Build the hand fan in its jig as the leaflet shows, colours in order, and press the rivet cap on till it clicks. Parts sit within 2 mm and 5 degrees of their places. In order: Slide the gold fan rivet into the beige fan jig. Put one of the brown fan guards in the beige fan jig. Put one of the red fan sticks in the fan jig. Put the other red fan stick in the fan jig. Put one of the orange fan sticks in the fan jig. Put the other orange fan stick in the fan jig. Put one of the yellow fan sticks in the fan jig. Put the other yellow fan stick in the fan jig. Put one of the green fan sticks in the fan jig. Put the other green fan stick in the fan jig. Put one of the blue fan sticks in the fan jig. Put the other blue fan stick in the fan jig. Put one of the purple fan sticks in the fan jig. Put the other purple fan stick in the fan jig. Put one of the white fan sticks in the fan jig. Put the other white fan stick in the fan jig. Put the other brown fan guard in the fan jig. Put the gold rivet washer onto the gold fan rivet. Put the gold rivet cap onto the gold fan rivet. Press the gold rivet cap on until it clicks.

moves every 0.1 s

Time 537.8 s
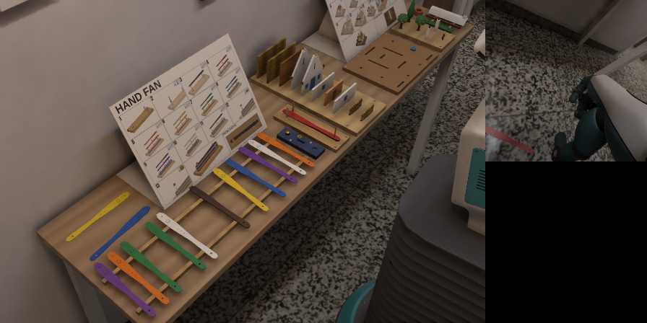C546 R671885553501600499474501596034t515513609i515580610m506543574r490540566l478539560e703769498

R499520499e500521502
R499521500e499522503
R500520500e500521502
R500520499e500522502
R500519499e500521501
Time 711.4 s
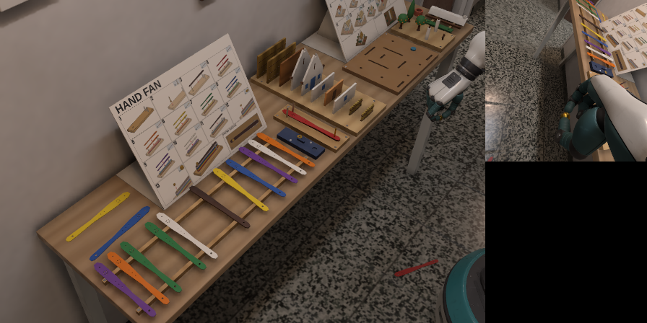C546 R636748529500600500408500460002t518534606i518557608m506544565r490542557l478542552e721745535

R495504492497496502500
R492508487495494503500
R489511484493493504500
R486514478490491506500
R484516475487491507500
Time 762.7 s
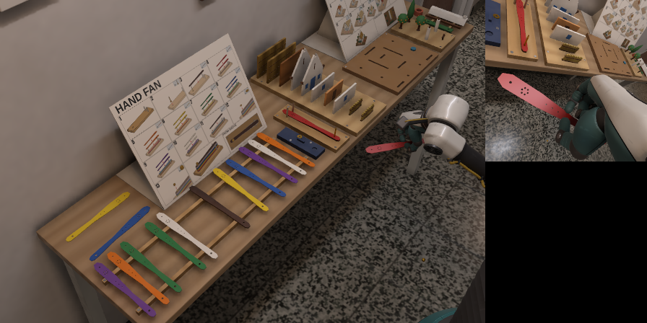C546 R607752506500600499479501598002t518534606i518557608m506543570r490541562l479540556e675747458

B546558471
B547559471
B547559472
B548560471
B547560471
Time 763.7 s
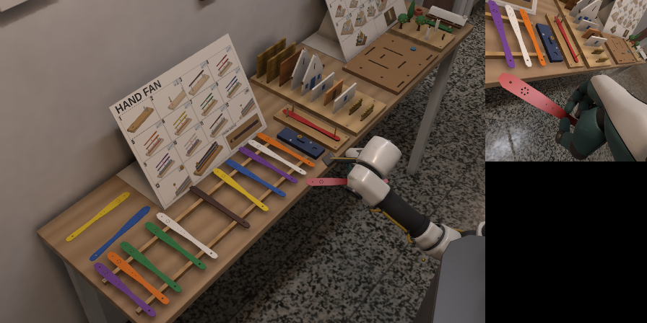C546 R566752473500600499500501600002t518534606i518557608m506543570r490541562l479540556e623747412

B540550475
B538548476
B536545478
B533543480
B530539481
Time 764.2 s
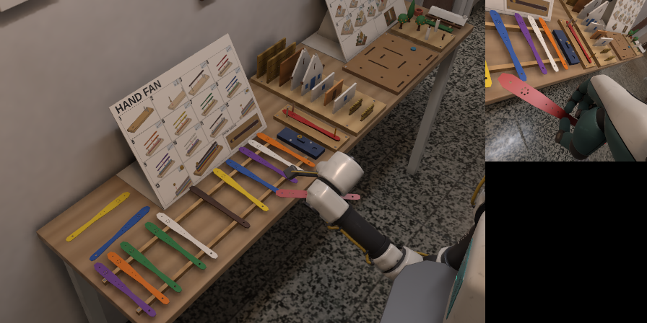C546 R547752462500600499508501600002t518534606i518557608m506543570r490541562l479540556e599747397

B528536482
B525533484
B522529486
B519524489
B516520490
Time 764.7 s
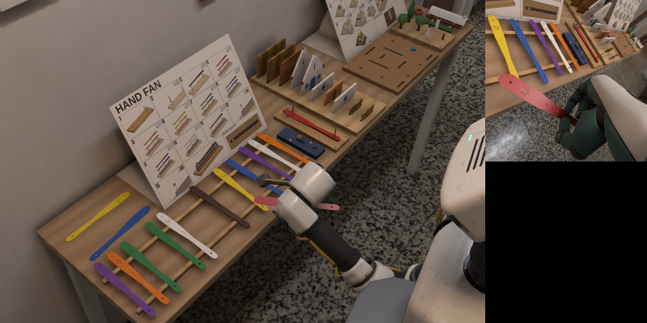C546 R535752456500600499514501599002t518534606i518557608m506543570r490541562l479540556e582747388

B512516492
B509512494
B506508497
hold
hold
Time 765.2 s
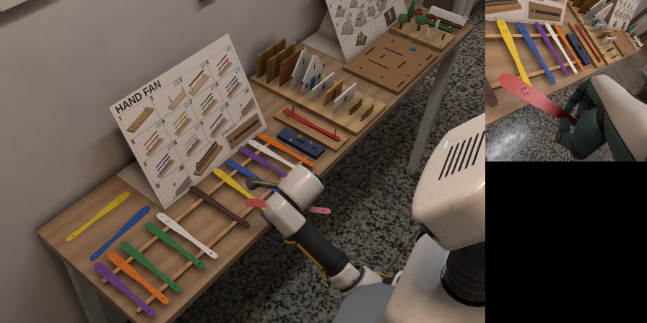C546 R530752454500600499516501599002t518534606i518557608m506543570r490541562l479540556e577747385

hold
hold
hold
hold
R491500504499506500500
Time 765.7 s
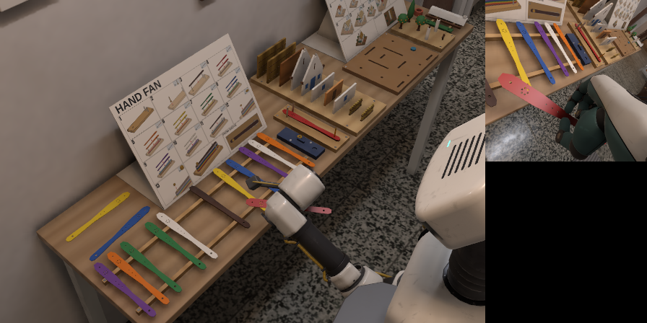C546 R531752454500600499516501599002t518534606i518557608m506543570r490541562l479540556e576747385

R481501511497512501500
R469503518497515501500
R460504523497515501500
R453505526497515501500
R452505528497514501500
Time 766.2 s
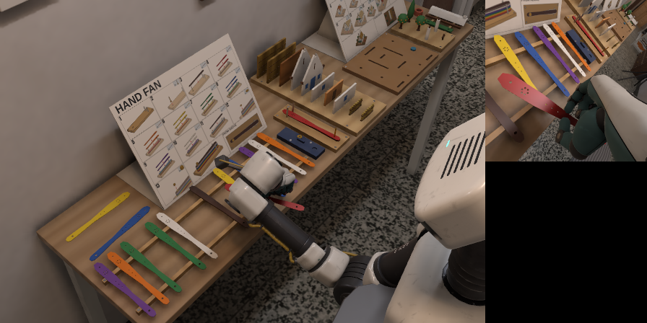C546 R514754464498600494539506592002t518534606i518557608m506543570r490541562l479540556e559740396

R453508527497514502500
R458513525497514502500
R471521517497514502500
R485527508498514502500
R496526501499510502500
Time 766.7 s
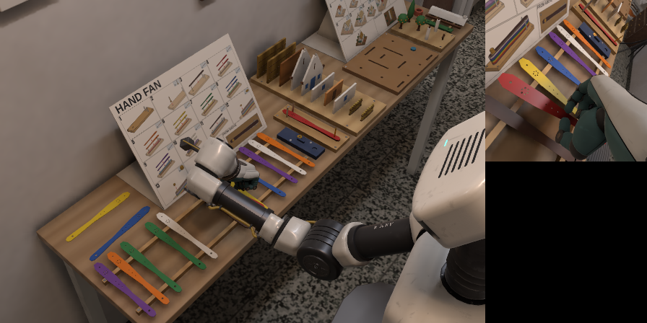C546 R495764475493599489561513578002t518534606i518557608m506543570r490541562l479540556e543727407

R500518499500506502500
R501511499
R500507499
R500503499
hold
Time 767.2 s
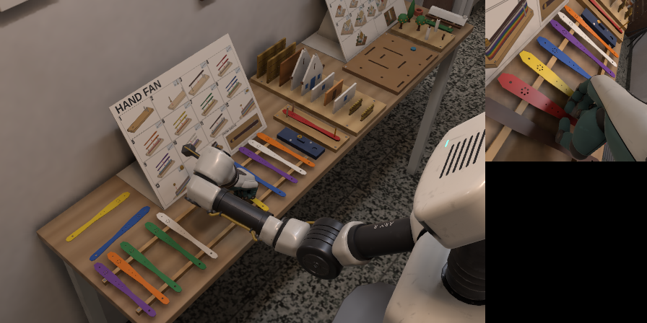C546 R495771475491599490565514575002t518534606i518557608m506543570r490541562l479540556e543727407

hold
hold
hold
R501498498
hold
R501498499
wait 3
R501497499t500501500
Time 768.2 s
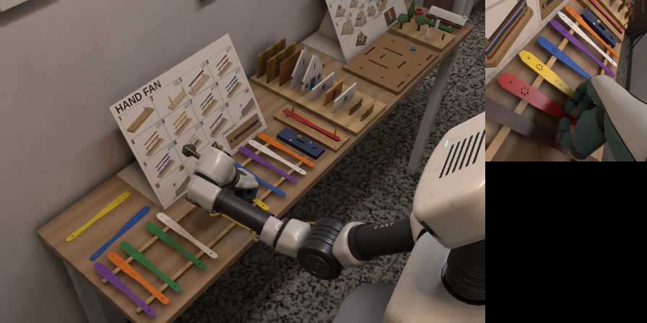C546 R495771475491599490565514575002t518534606i518557608m506543570r490541562l479540556e543727407

Rt500501500i500499500
R500497498t500498500i500502500
R500497498t500495501i499505500
R500495499t500495500i499506500
R500493499t500498500i499505500m500500502r500500501l500500501
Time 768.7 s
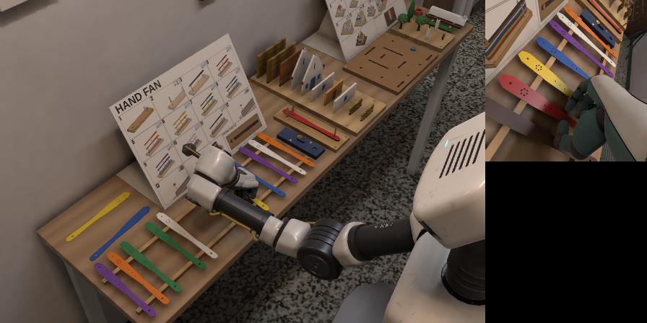C546 R495769475491599490565514575009t518529607i518562608m506543570r490541562l479540556e543727407

R500490499t500500499r500500502l500500502
R500490499500498500500m500500502
R500493499500487499500i500501500m500500502r500500502
R500496499501474499500m500500502l500499501
R500498499502468499500m500500502
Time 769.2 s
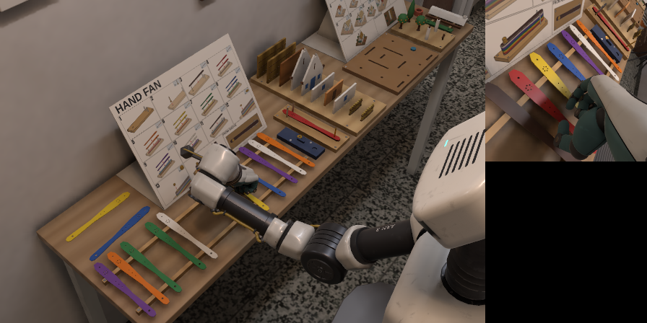C546 R495767475495599488545513588009t518529606i518564608m506543573r490541565l478540559e545729406

R500499499502466500500r500499501
R500499499502467500500l501500501
R500499499502467500500
R499499499502467500500
R499499499502467500500
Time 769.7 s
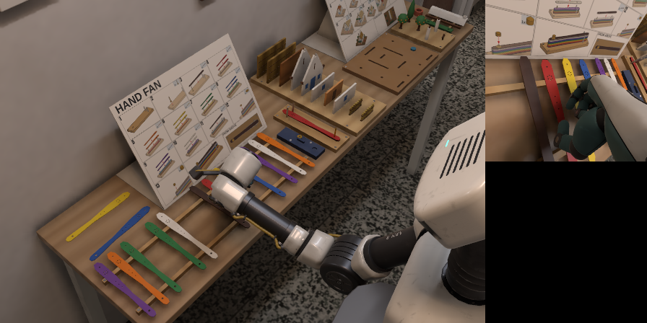C546 R495767475502600491487510599010t518529606i518564608m506543574r490540566l479539560e555736403

R500499499501467501500
R500499499501466501500
R500499499502466501500
R500498499502467501500
R500499499501467501500
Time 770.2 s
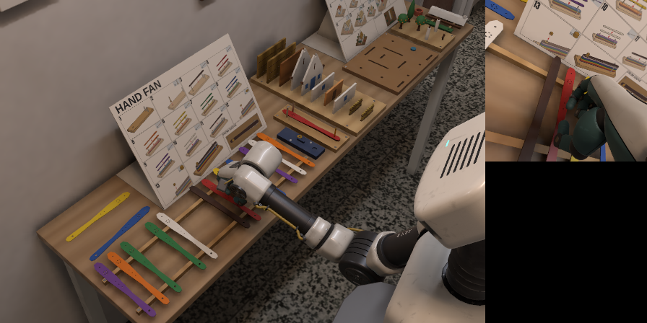C546 R495767476505600495433507574010t518529606i518564608m506543574r490540566l479539560e566738408

R500498499501467501500
R501499499501467502500
R501499499501467502500
R501499499500467502500
R500498499500466502500
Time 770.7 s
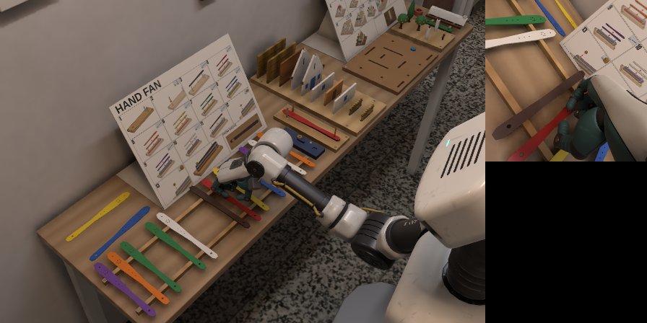C546 R495768476504600499403504523010t518529606i518564608m506543574r490540566l479539560e573736418

R500498499500466502500
R500499499500467502500
R500499500499467501500
R500499500499467502500
R500498500499467502500
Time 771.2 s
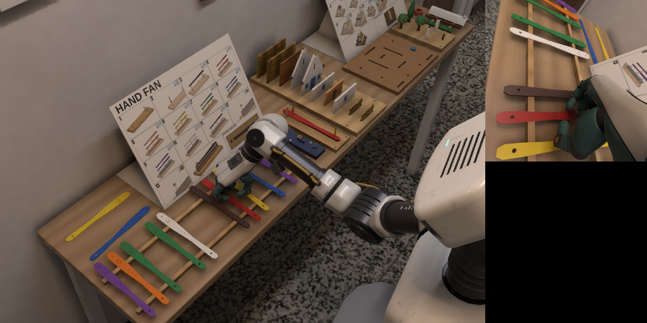C546 R495768476501600500407501463010t518529606i518564608m506543574r490540566l479539560e570727429

R501498499499467502500
R500498499499466502500
R500499499500469501500
R500498498500480501500
R501497498
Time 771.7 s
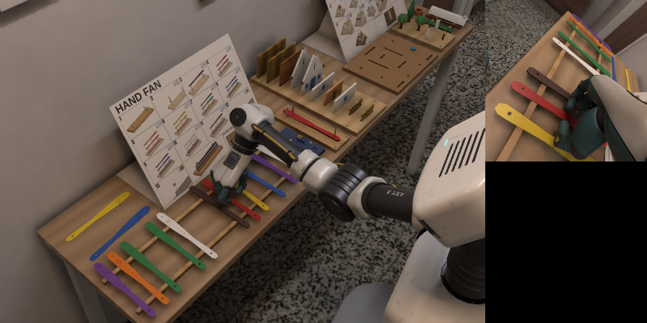C546 R494769476499600498435498424010t518529606i518564608m506543574r490540566l479539560e556715434

hold
hold
R501499497499501500500
R500500496498502501500
R500503496
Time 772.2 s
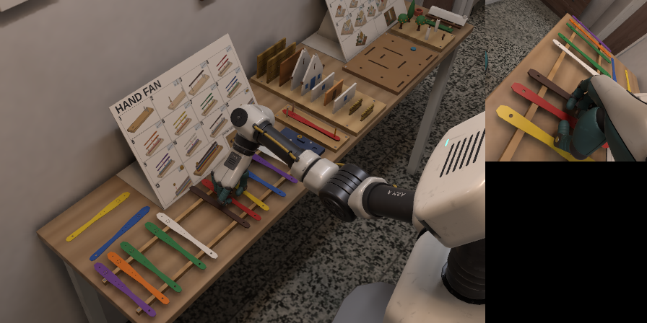C546 R494769475498600497433496425010t518529606i518564608m506543574r490540566l479539560e556716434

R500505498
R501504498
hold
hold
Rt500505500i501495500
hold
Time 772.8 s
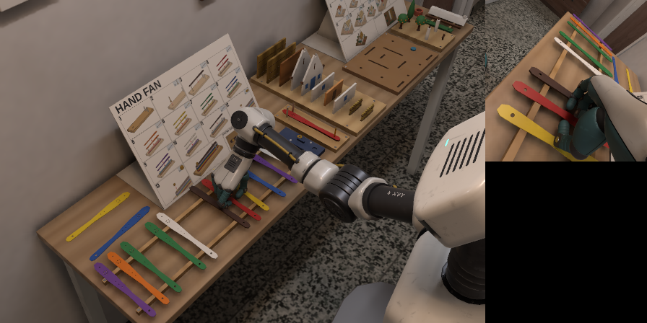C546 R495771475498600497433496426008t518530606i518564608m506543574r490540566l479539560e556716434

Ri501495500
Rt500502500i500495500
Ri500495500
Rt500499500i500499500
Rt500499499i500498499m500500499r500500499l500500499
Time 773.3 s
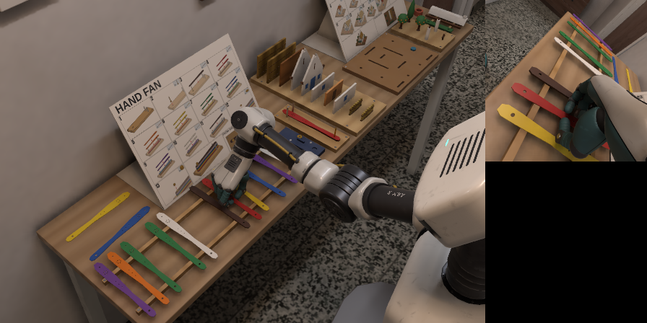C546 R495771475498600497433496426002t518534607i518558609m507543574r490540566l479539560e556716434

Rt500500499m500500498r500501498l500500498
Rt500502499i500497499m500500497
Rr500501498l500500498
Rm500500498r500500498
hold
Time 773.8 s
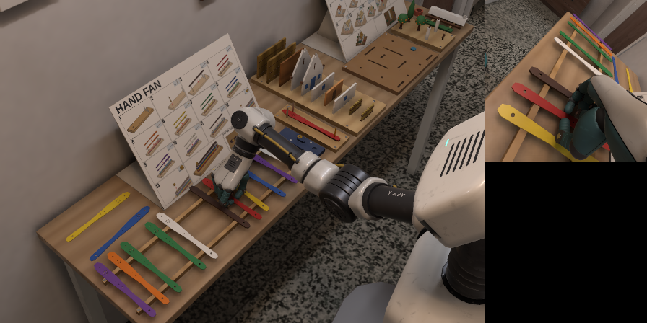C546 R495771475498600497433496426002t518533606i518557608m507543570r490541563l479539557e556716434

R500497498
R500494499
R500490499
R501484499
R502481498
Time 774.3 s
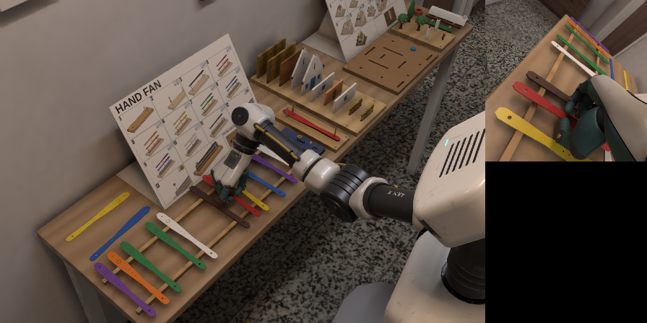C546 R494766475498600497433496426002t518534606i518557609m507543570r491541562l479539557e557716434

R506484499501500501500
R510487500502500501500
R516486501503499502500
R522482503503499502500
R529478504503499501500
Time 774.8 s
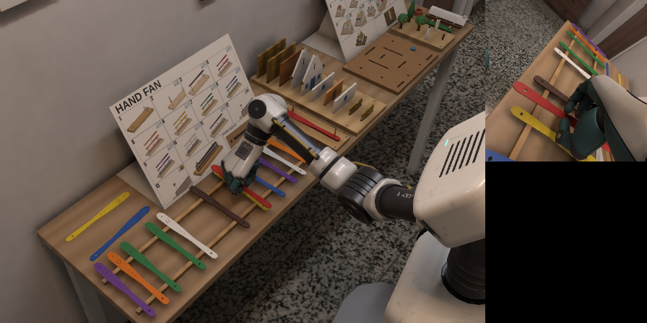C546 R502759477495600501434498425002t518534606i518557609m507543570r491541562l479539557e567719436

R531476504503499501500
R528478503503499501500
R520483502502499501500
R511490501
R503495500501500500500
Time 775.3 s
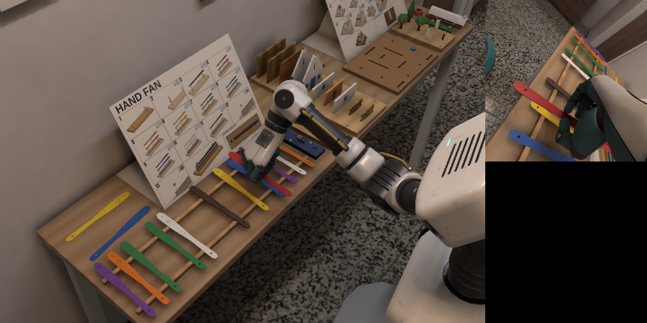C546 R513751479494600505435500424002t518534606i518557609m507543570r491541562l479539557e581719441

R500499498
R500499498
hold
B500496500
B501489499
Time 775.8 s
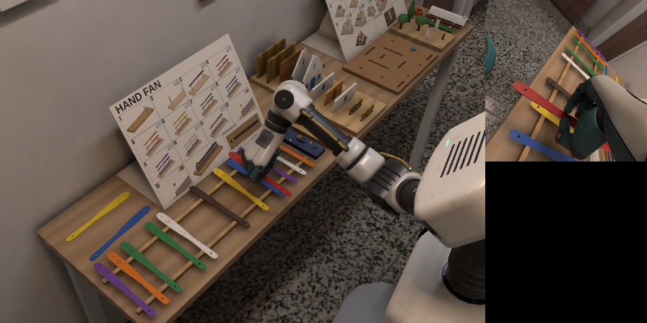C546 R513751479494600506435501424002t518534606i518557609m507543570r491541562l479539557e582719441

B501480499
B502472498
B502464498
B503459497
B503454497
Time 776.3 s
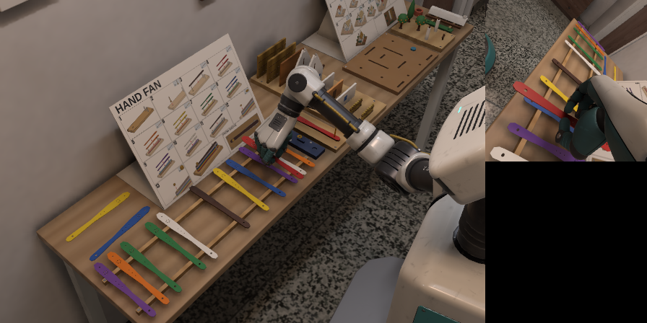C546 R522751496494600506435500424002t518534606i518557609m507543570r491541562l479539557e590719455

B503451496
B503447496
B503446496
B503447497
B503447497
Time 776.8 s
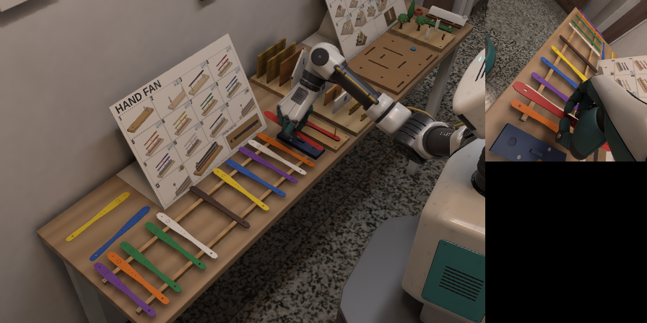C546 R538751522494600506434500425002t518534606i518557609m507543570r491541562l479539557e605719479

B503451496
B503453496
B503459497
B502464498
B502471498
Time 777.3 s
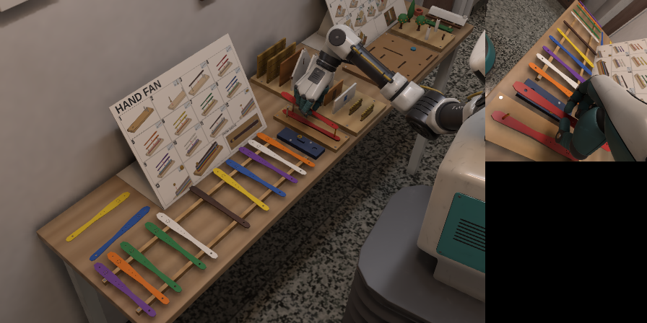C546 R550751542494600506433500426002t518534606i518557609m507543570r491541562l479539557e617719500

B501479499
B501487499
hold
hold
B500500500
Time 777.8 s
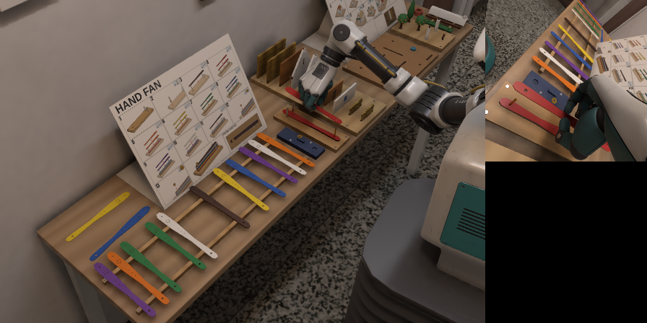C546 R552751545494600506433500426002t518534606i518557609m507543570r491541562l479539557e620719505

R499502498
R499505498500500501500
R499504497
R499500497
hold
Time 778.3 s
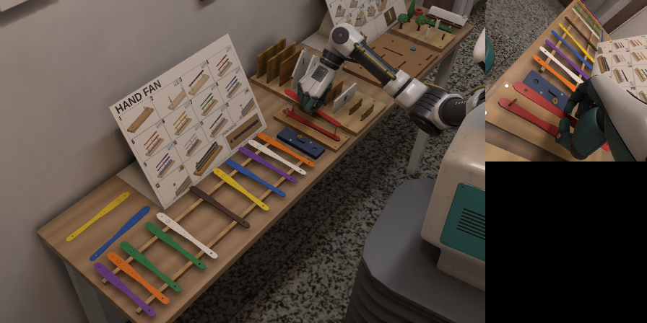C546 R552753545493600506433500426002t518534606i518557609m507543570r491541562l479539557e620720505

hold
R502504500499498502500
R503509501498496503500
R504511501498496503500
R502508500499497503500
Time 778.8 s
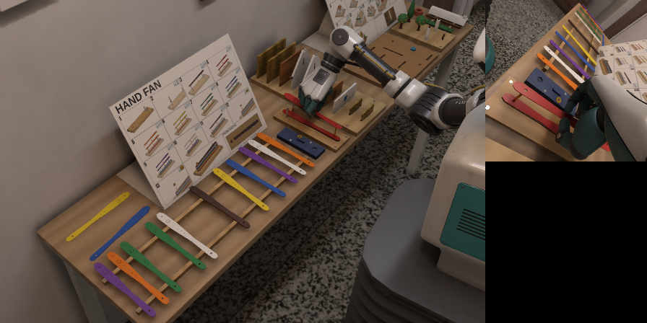C546 R553757546489599503436496423002t518534606i518557609m507543570r491541562l479539557e620720505

R502506499
R501504498
R501502498
R500501498
R499500499
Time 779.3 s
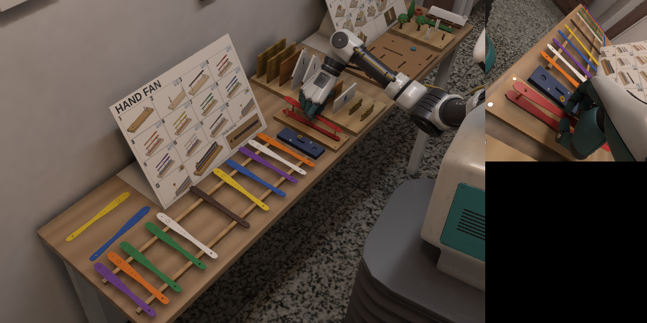C546 R553760546488599503437495423002t518534606i518557609m507543570r491541562l479539557e621720504

R499499500
R499500500499500499500
R500502499499500498500
R500501498499500498500
R501499498
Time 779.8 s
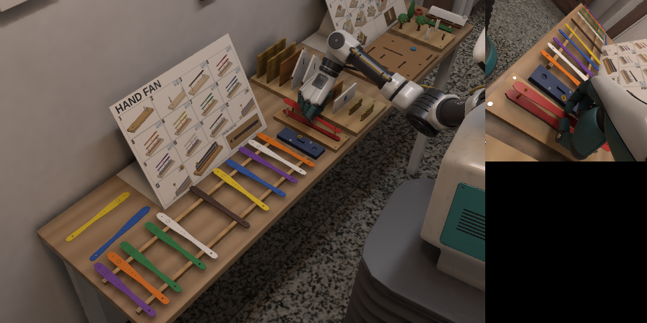C546 R552761546491600501437495423002t518534606i518557609m507543570r491541562l479539557e618720504

hold
hold
R500505499499500498500
R500512499497500497500
R499515498497500496500
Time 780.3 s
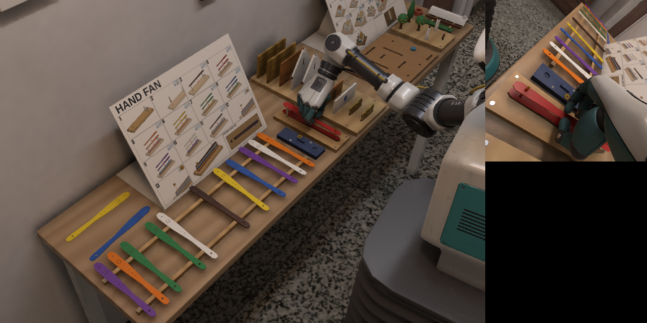C546 R553764546493600498437494423002t518534606i518557609m507543570r491541562l479539557e616720504

R500513499498500497500
R501509499
R501505499
R501501499500500500500
hold
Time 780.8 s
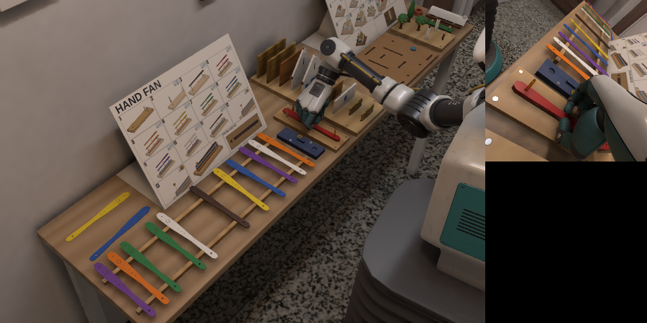C546 R553769546495600496436494423002t518534606i518557609m507543570r491541562l479539557e612720503

hold
hold
Rt500501500i501498499
R500497498t499500500i500499500
Rt500498500i500502500
R501496498t500495501i499505500
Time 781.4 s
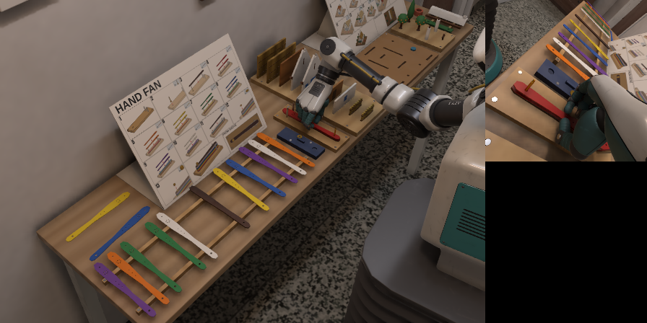C546 R553768546496600496437494423003t517533606i518558609m507543570r491541562l479539557e612720503

R500494498t500494500i499508500m500500501r500500501l500500501
R499491497t500498500m500500502r500500502l500500502
R496489494i500503499m500500503
R493489489501501499500m500500503r500500502l500500502
R486492481
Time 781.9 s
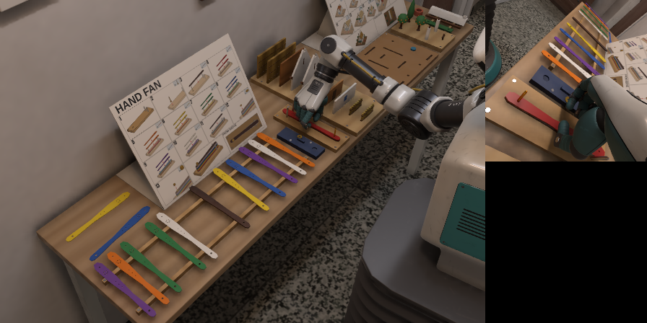C546 R550764543496600497436496423010t517529607i518565608m507543573r491541565l479539559e613721503

R480496474
R473502466500500499500
R470505462501501499500r500500501
R472506464501501499500
R477505470
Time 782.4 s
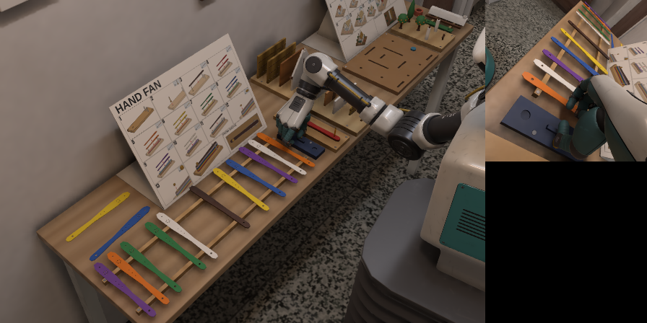C546 R537767526498600498435497424009t518530607i518565608m507543574r491540566l478539559e606728492

R484504478501500499500
R489503485501500499500
R495501492
R498499497
hold
hold
